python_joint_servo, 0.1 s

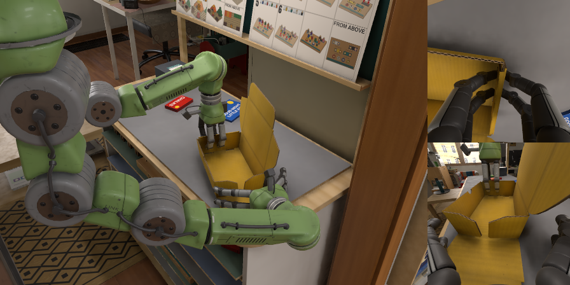R joints 26 -6 54 29 112 -119 24, 521 -147 44, 24 93 -28, 97 -25 0, 126, tips 18 -98 129, 18 98 132, -18 99 131, -18 -99 131. L joints -15 8 51 47 50 -134 -40, 554 70 46, 0 0 -100, 25 97 0, 5, tips 19 12 145, 18 -9 145, -18 -13 145, -18 8 145. Torso joints 668. Base. Camera -8 -737 718, 48 68 -56, 81 -59 -2
right.servo_j([0.450, -0.104, 0.934, 0.510, 1.960, -2.081, 0.427])
right.gripper.move(0.126)
right.move_thumb(0.018, -0.098, 0.129)
right.move_index(0.018, 0.098, 0.132)
right.move_middle(-0.018, 0.099, 0.131)
right.move_ring(-0.018, -0.099, 0.131)
left.servo_j([-0.262, 0.137, 0.890, 0.818, 0.867, -2.337, -0.695])
left.gripper.move(0.005)
left.move_thumb(0.019, 0.012, 0.145)
left.move_index(0.018, -0.009, 0.145)
left.move_middle(-0.018, -0.013, 0.145)
left.move_ring(-0.018, 0.008, 0.145)
torso.move(0.668)
base.move(0.000, 0.000, 0.000)

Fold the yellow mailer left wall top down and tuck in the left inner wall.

right.servo_j([0.450, -0.049, 0.908, 0.468, 1.979, -2.137, 0.435])
right.move_thumb(0.019, -0.098, 0.128)
right.move_index(0.018, 0.099, 0.130)
left.servo_j([-0.260, 0.098, 0.925, 0.829, 0.867, -2.337, -0.621])
left.gripper.move(0.000)
left.move_thumb(0.019, 0.004, 0.142)
left.move_index(0.018, 0.003, 0.140)
left.move_middle(-0.018, -0.002, 0.141)
left.move_ring(-0.018, -0.002, 0.140)
